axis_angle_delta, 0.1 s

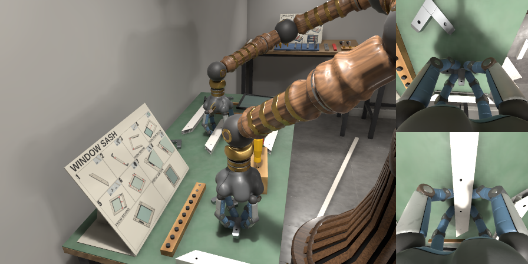R 666 96 17, 0 -2 -100, 84 -54 2, 51, tips 0 -35 177, 35 3 177, 3 35 178, -35 -2 177. L 344 592 37, 0 0 -100, -48 -88 0, 25, tips 0 19 177, 20 2 177, 0 -26 179, -21 2 177. Base. Camera 83 1179 653, 48 -75 -46, -85 -52 -6

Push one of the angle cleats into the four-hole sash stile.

right position: 0.0 0.0 -0.1; rotation: -0.97 -0.23 -0.08 0.8; gripper: 3.6; thumb: 0.2 1.1 -0.4; index: -1.9 -1.4 -0.9; middle: -1.4 -1.9 -1.0; ring: 1.5 1.3 -0.7
left position: 0.5 0.3 0.6; rotation: 0.00 0.00 -1.00 18.9; gripper: 1.0; thumb: 0.0 -0.4 -0.2; index: -0.6 -0.4 -0.3; middle: 0.0 1.3 -0.6; ring: 0.7 -0.4 -0.4
base: 0.0 0.0 0.0
